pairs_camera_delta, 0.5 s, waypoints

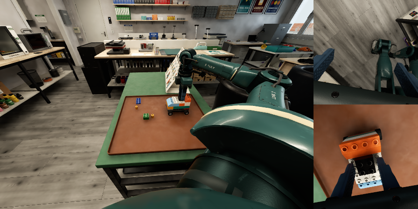R 143 -51 605, 1 80 60, 8 60 -80, 40. L -407 305 53, 0 79 61, 71 -43 55, 110. Base. Head -44 37. Camera 1299, 0 -80 -60

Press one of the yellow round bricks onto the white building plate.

R: position x=-43 y=-8 z=-26 grip=-14 | L: position x=+0 y=+0 z=+0 | base forward=+0 left=+0 turn_left=+0.0
